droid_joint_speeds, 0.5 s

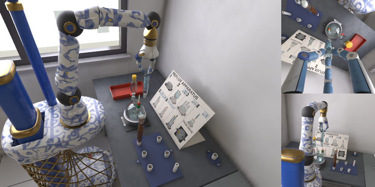R joints -22 6 -27 90 2 84 -96, 457 -23 397, 1 -1 -100, -1 100 -1, 20, tips 0 -18 146, 16 10 146, -14 8 146. Torso joints 532. Camera 138 -691 881, 30 69 -65, 94 -35 7

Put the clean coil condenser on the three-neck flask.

[-0.09, -0.25, 0.09, 0.39, -0.11, -0.17, 0.20, 0.97, 0.000, 0.000, 0.000, 0.000, 0.000, 0.000, 0.000, 0.000, 0.000, 0.000]
